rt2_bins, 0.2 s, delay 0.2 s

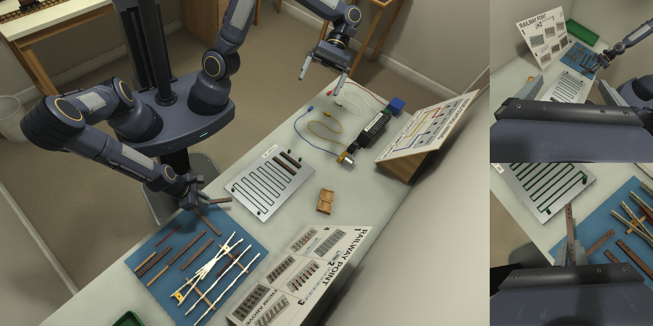R 416 -55 79, 20 52 -83, 93 -37 -1, 13. L 379 377 407, 47 -71 -52, -74 -64 20, 110. Base. Camera 842 -231 1015, -44 34 -83, 52 85 7

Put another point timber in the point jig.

0 124 166 128 129 129 100 255 128 128 128 128 128 128 0 128 128 128
